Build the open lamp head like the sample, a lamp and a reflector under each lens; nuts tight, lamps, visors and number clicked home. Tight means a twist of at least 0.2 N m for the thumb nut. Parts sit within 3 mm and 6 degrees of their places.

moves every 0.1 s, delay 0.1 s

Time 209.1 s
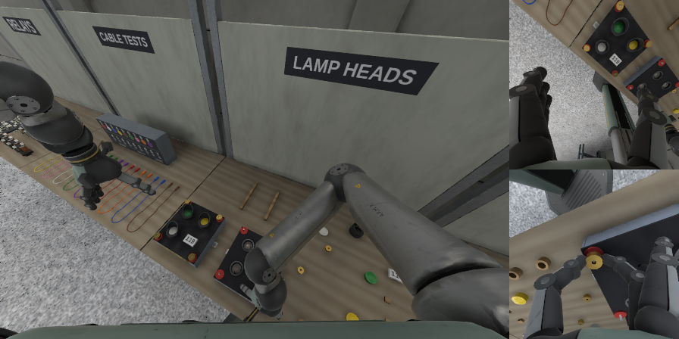C547 R510686267500600500427500569020t500480645i523589640m500518646r477578645e558589315 L405608321500600500598500519126t500576645i523426647m500426647r477426647e367524260

R500499499500496500500t500499500m500501500
R500499499500491500500e497495502
R500499499500483500500m500501500
R501499499501468500500t500500499m500501500
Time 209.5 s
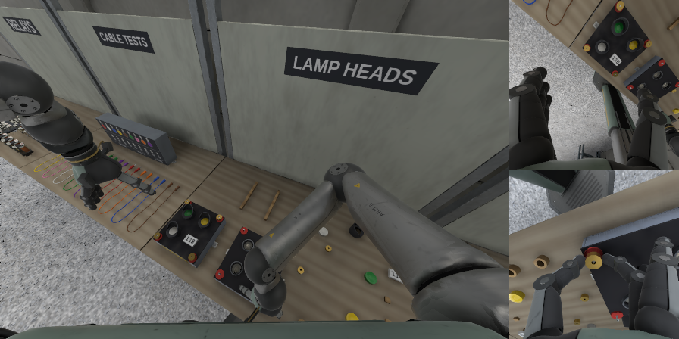C547 R510685267500600500423500564023t500478646i523589640m500519647r477578645e558588315 L405608321500600500598500519126t500576645i523426647m500426647r477426647e367524260

R502499499500454500500t500498500m500503500e494489503
R502500499500447500500t500496499m500504500
R501500500500446501500
R501500499500447501500i500504497r500507497e492487503
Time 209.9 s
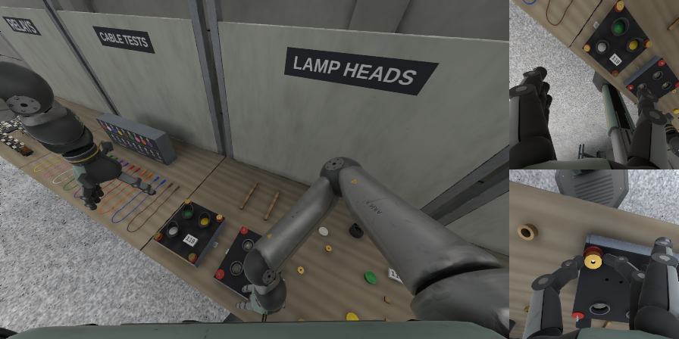C547 R510685267500600500400500506027t500476645i523589640m500521647r477578645e555584316 L405608321500600500598500519126t500576645i523426647m500426647r477426647e367524260

R502499499500446500500t500499500i500509494r500514493
R501499499500445500500m500501500r500514492
R501499499500446500500i500505496r500513491e491487502
R501500499500446500500i500508494r500511492
